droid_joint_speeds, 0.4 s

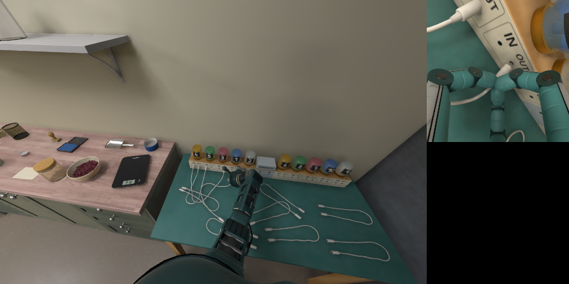R joints 49 29 64 39 -84 29, 530 -369 41, 59 -38 -71, -17 -92 36, 1, tips 0 -10 137, 4 2 134, -9 5 137. Torso joints 720. Base. Head -23 43. Camera 107 -33 801, 68 -28 -68, -39 -92 0

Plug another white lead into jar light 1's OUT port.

[-0.03, 0.17, -0.30, 0.00, 0.12, -0.06, 0.92, 0.000, 0.008, -0.007, -0.007, -0.005, -0.012, 0.008, -0.005, -0.012, 0.000, 0.000, 0.000, 0.000, 0.00, 0.00]
